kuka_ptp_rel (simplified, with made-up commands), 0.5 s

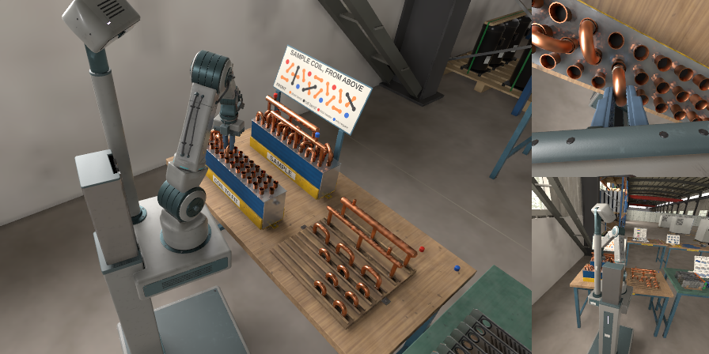R joints -23 18 29 118 -12 47 18, 341 310 207, 0 -1 -100, 66 -75 0, 15. Torso joints 536. Base. Camera -142 -850 1097, 38 67 -64, 89 -45 6

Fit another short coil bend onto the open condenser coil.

PTP_REL {A1 -0.84, A2 1.84, A3 -0.80, A4 0.93, A5 -1.46, A6 -2.51, A7 1.27}
GRIP(0.0)
